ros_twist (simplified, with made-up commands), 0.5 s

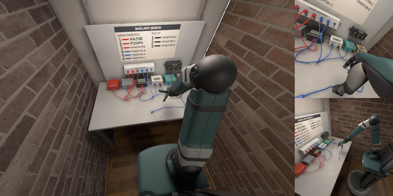R 540 -52 172, 6 22 -97, 89 -45 -4, 41, tips 15 8 124, 15 85 125, 6 44 74. Base. Head -7 50. Camera 16 164 811, 64 -8 -77, -12 -99 0

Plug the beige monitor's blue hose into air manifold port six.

twist: {linear: {x: -0.065, y: 0.129, z: -0.164}, angular: {x: -0.41, y: 0.00, z: 0.87}}
gripper: {position: 0.041}
thumb: {thumb_x: 0.000, thumb_y: 0.000, thumb_z: 0.000}
index: {index_x: 0.000, index_y: 0.000, index_z: 0.000}
middle: {middle_x: 0.000, middle_y: 0.000, middle_z: 0.000}
cmd_vel: {linear: {x: 0.000, y: 0.000}, angular: {z: 0.000}}
head: {pan: 0.00, tilt: 0.00}
